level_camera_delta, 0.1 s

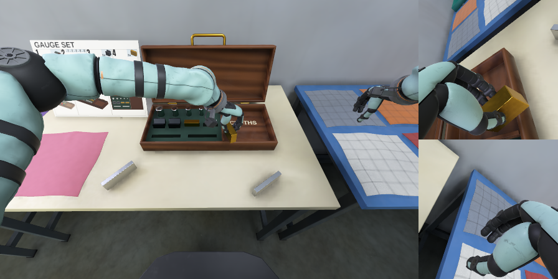R 450 335 373, 0 100 0, 34 -1 94, 32, tips 13 17 105, 18 62 105, 4 62 105. L 70 394 365, 0 100 0, -93 0 -37, 14, tips 12 -25 104, 19 -51 105, 3 -52 106. Base. Head 0 43. Camera 517, 0 77 63, 100 0 0

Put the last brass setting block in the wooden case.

R500500500500500500501t500500500i500500500m500501500 L493499512500483500486t504470485i497521490m501512494 B500500500
